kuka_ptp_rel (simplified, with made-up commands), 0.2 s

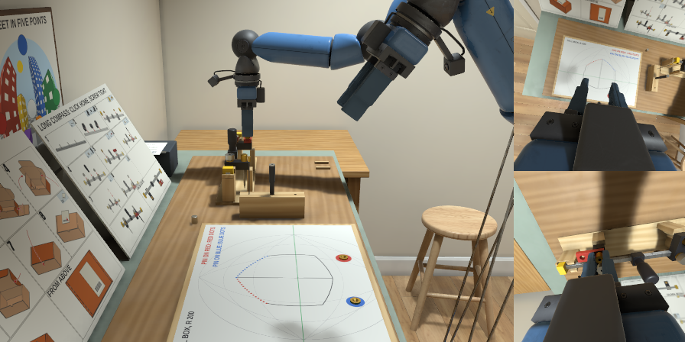R joints 13 38 57 0 -94 166, 636 -343 128, 0 0 -100, -3 100 0, 14. L joints 10 -1 145 6 -108 -6, 458 257 320, 59 0 -81, 0 -100 0, 40. Torso joints 826. Base. Camera 574 1010 475, 3 -95 -32, -100 -3 -1

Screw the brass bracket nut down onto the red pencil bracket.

R: PTP_REL {A1 0.00, A2 0.04, A3 -0.28, A4 0.02, A5 0.27, A6 0.05}
R: GRIP(23.9)
L: PTP_REL {A1 -0.04, A2 0.04, A3 -0.05, A4 -0.03, A5 0.00, A6 0.02}
